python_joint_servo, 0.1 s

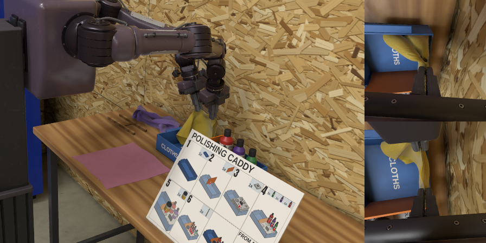R joints 89 7 -112 51 -57 11 48, 660 -44 158, 20 16 -97, 98 0 20, 2. L joints 87 14 -108 54 -52 12 45, 660 43 157, 19 -30 -94, 98 1 20, 2. Torso joints 880. Base. Camera -486 -1308 846, 57 72 -39, 80 -59 8
right.servo_j([1.552, 0.127, -1.960, 0.884, -0.989, 0.187, 0.831])
right.gripper.move(0.002)
left.servo_j([1.511, 0.236, -1.881, 0.949, -0.911, 0.215, 0.783])
left.gripper.move(0.002)
torso.move(0.880)
base.move(0.000, 0.000, 0.000)

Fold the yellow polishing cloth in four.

right.servo_j([1.533, 0.123, -1.964, 0.871, -0.971, 0.178, 0.826])
right.gripper.move(0.000)
left.servo_j([1.494, 0.233, -1.887, 0.943, -0.892, 0.200, 0.776])
left.gripper.move(0.000)
